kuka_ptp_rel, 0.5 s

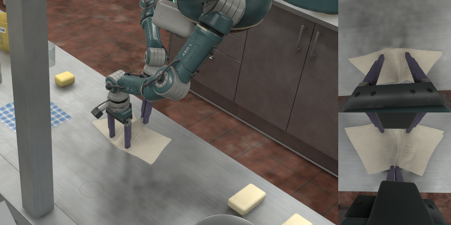R joints 46 6 -110 87 -141 67 -121, 194 18 46, 8 7 -99, 66 -75 0, 3. L joints 27 18 -63 70 40 -70 -89, 269 96 15, -6 -8 -99, 73 -69 1, 61. Torso joints 829. Camera 226 1473 1077, -6 -82 -56, -100 1 9

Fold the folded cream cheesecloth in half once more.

R: PTP_REL {A1 -0.69, A2 -2.04, A3 0.02, A4 -5.17, A5 3.14, A6 -1.04, A7 -2.98}
R: GRIP(4.3)
L: PTP_REL {A1 2.08, A2 -3.00, A3 -1.11, A4 -4.03, A5 0.68, A6 -0.16, A7 -3.73}
L: GRIP(80.0)
